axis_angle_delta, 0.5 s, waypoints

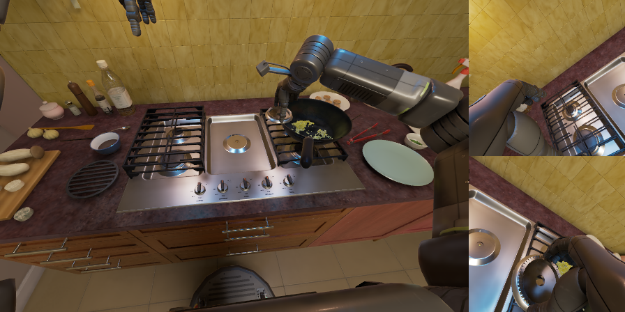R 558 -219 230, 0 0 -100, 99 -17 -1, 75, tips 15 1 124, 24 91 126, 6 91 125, -10 43 57, -22 42 51. L 537 135 484, 0 0 -100, -100 0 0, 96, tips 15 12 123, 21 -106 124, 4 -106 125, -13 -107 122, -28 -104 102. Base. Head -6 48. Camera 73 -9 560, 66 -7 -75, -10 -99 0

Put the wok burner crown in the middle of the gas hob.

right position: 11.9 13.4 -4.6; rotation: -0.02 -0.02 -1.00 10.5; gripper: 6.1; thumb: 0.1 2.4 -0.1; index: -0.1 -1.2 0.0; middle: 0.0 -1.1 -0.1; ring: 0.0 0.0 0.0; little: 0.0 0.0 0.0
left position: -0.1 0.1 0.0; rotation: -0.77 -0.64 -0.06 0.1
base: 0.0 0.0 0.0
